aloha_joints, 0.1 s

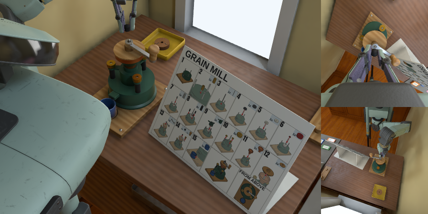R joints -60 115 66 91 62 111 115, 678 65 295, -1 0 -100, 39 -92 0, 16. Torso joints 612. Base. Camera -173 -460 1004, 61 30 -73, 44 -90 -1
[-1.054, 2.011, 1.153, 1.595, 1.080, 1.937, 2.007, 0.13, 0.612, 0.000, 0.000, 0.000]

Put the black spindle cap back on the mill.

[-1.057, 2.003, 1.156, 1.612, 1.083, 1.928, 1.999, 0.08, 0.612, 0.000, 0.000, 0.000]
